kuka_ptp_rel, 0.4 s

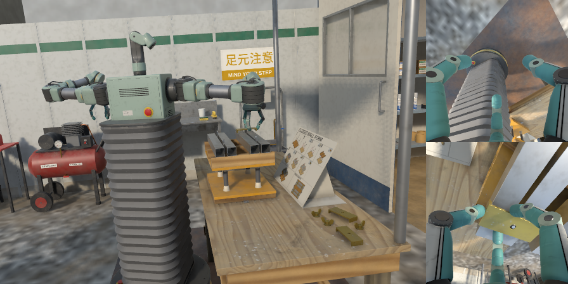R joints 101 118 -92 129 -130 124 44, 171 -519 245, -3 4 -100, -26 96 5, 43, tips 0 -28 145, 25 16 146, -26 17 147. L joints 104 82 -88 121 -126 128 -2, 349 423 314, 0 0 -100, 100 6 0, 84, tips 0 50 147, 43 -25 147, -43 -25 147. Torso joints 429. Base. Camera -1502 -667 537, 96 21 -21, 19 -98 -7

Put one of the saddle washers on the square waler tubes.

R: PTP_REL {A1 0.19, A2 0.08, A3 -0.87, A4 -0.01, A5 -0.08, A6 -0.76, A7 0.34}
R: GRIP(27.7)
L: GRIP(84.2)
